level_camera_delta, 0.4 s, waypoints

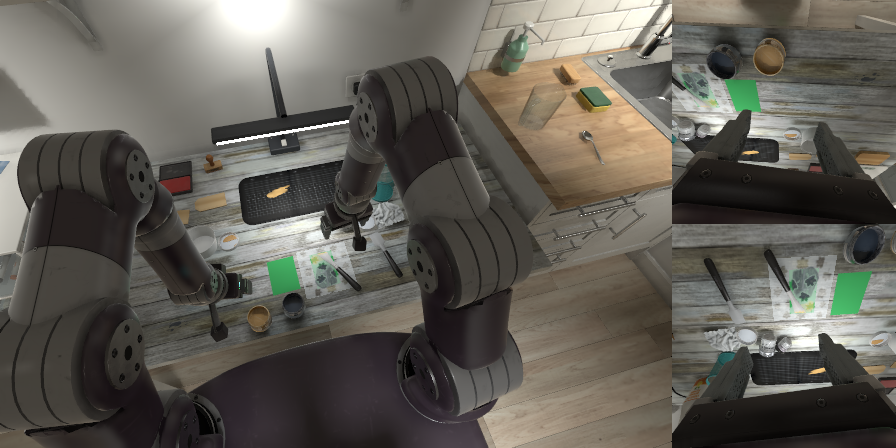R 19 712 454, -8 97 22, -92 1 -39, 85. L -244 741 300, -4 94 33, -100 -1 -10, 81. Camera 923, 0 84 54, 100 0 0

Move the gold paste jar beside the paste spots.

R438561392522469514497 L541550460521515499500
